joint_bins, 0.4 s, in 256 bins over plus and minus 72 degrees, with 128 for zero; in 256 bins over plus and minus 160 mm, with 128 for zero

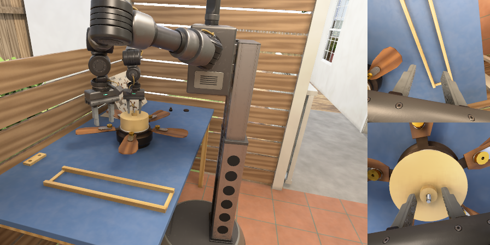R joints 93 8 -115 110 -66 -6 88, 424 -71 951, 0 0 -100, 98 22 0, 48. L joints 114 52 -120 126 -73 6 -60, 425 350 1066, 0 0 -100, 65 76 0, 48. Torso joints 841. Base. Camera 80 1183 1436, 5 -92 -39, -100 -8 6

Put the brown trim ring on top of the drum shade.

131 145 124 150 129 121 131 159 128 128 128 128 128 128 128 112 128 128 128 128
